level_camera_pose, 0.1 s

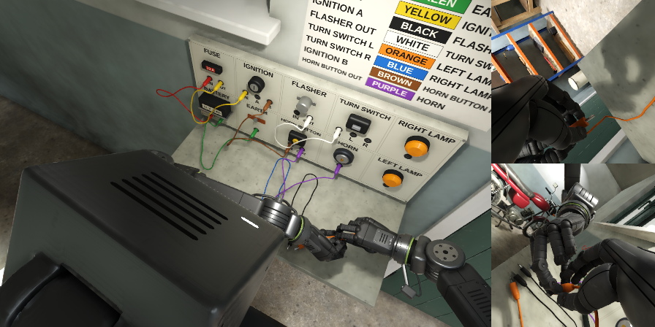R 234 740 263, -40 84 38, -78 -52 33, 19, tips 13 24 105, 20 55 106, 6 55 105, -8 34 55, -18 33 50. L 222 756 263, 82 39 42, -32 -30 90, 7, tips 12 -27 104, 19 -47 105, 5 -48 105, -8 -36 47, -18 -35 43. Base. Camera 868, -1 84 54, 100 1 0
R559685316460584538422448533019t500500500i500500500m500500500r500500500l500500500 L555689316582539542468470590007t500500500i500500500m500500500r500500500l500500500 B500500500

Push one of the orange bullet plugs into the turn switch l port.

R558685316460584538422448533009t500505500i500494500m500495500 L555689316582539542468470590000t501489497i499506498m500505498
